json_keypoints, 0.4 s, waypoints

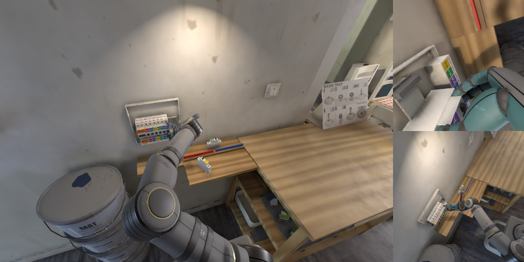R 628 84 1070, 92 40 -3, -4 1 -100, 40, tips 11 13 105, 18 66 105, 4 67 105. Base. Head -17 38. Camera 21 134 1527, 75 -23 -62, -29 -96 0
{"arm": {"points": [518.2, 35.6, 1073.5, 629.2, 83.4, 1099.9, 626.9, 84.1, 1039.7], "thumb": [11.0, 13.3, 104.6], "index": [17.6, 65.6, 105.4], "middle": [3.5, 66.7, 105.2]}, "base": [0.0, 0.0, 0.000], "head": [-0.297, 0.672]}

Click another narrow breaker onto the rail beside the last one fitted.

{"arm": {"points": [534.4, 38.5, 1071.7, 644.7, 85.9, 1094.2, 643.2, 89.0, 1048.6], "thumb": [12.6, 27.6, 102.6], "index": [17.5, 56.6, 104.4], "middle": [3.6, 61.3, 104.2]}, "base": [-0.4, -0.1, 0.000], "head": [-0.294, 0.671]}
